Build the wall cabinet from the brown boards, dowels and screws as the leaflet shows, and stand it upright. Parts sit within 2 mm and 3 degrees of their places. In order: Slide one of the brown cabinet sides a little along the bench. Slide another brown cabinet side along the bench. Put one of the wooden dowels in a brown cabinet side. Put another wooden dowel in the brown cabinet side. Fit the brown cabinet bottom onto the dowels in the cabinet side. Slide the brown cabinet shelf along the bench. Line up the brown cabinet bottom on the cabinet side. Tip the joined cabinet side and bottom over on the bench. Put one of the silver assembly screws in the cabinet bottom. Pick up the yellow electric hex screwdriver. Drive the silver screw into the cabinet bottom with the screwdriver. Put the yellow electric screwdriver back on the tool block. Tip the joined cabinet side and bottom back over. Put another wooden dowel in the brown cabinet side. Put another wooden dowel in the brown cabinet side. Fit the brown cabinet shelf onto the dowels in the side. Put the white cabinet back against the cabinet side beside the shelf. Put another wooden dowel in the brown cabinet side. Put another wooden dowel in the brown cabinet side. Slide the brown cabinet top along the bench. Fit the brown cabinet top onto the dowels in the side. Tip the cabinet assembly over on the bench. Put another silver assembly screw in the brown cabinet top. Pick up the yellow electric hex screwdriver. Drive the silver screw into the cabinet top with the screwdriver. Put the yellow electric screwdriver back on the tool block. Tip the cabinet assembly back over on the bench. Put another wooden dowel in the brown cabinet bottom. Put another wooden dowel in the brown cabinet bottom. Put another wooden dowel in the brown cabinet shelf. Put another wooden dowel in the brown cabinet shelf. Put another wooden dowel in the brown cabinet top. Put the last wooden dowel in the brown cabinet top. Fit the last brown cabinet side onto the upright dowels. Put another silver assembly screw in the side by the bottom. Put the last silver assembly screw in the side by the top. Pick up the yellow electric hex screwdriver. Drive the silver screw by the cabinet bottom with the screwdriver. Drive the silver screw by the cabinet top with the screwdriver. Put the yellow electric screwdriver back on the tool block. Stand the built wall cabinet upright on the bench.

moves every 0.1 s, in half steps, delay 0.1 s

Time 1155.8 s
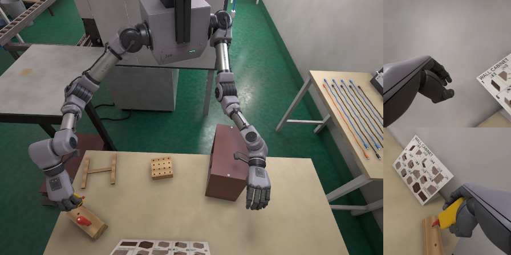C553 R390696312505600500532498405029t489523618i522561623m505573625r486582622l468566609e376653416 L561681303485567428514574566016t515469624i522438625m505438625r488437622l468436610e549660430

R426538492499520502500r503490499
R457544495499512502500r503490499
R483542496r503490499
R496532499r503490498
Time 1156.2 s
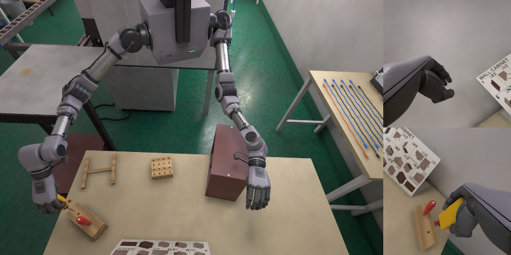C553 R377705311505600499520498402029t489523618i522561623m505573625r486582622l468566609e377655416 L561681303485567427514574566016t515469624i522438625m505438625r488437622l468436610e549660430

R500516500r503490498
R500504500502500501500r503490499
Rr503490499
Rr503490499
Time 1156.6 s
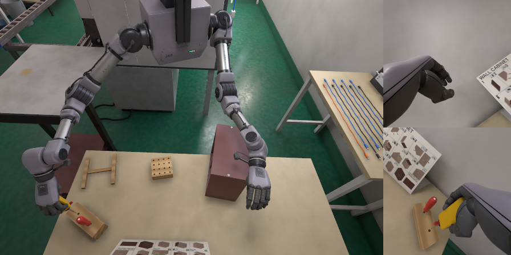C553 R376708311505600499520498402029t489523618i522561623m505573625r486582622l468566609e379656415 L561681303485567428514574566016t515469624i522438625m505438625r488437622l468436610e549660431

Rr503490499
Rt523552478r503490499
Rr503490499
Rr503490499
Rt523552477r503490499
Ri498475487r503490499
Rr503490499
R498496499r503490498
Rr503490498
Rr503490499
Rr503490499
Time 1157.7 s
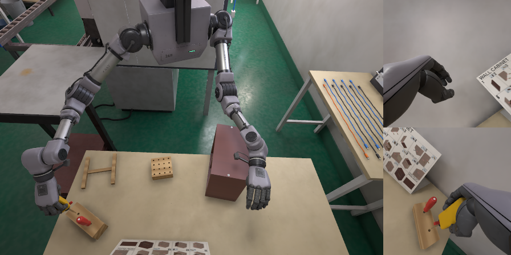C553 R376708311505600499520498402029t489523619i522561623m505573625r486582622l468566609e378656415 L561681303485567428514574566016t515469624i522438625m505438625r488437622l468436610e549660430

Rr503490499
R501500498500502500500r503490499
R501508498499506502500r503490499
R498514499499512502500r503490499
R498520499499514502500r503490499
R500522500500512500500r503490499
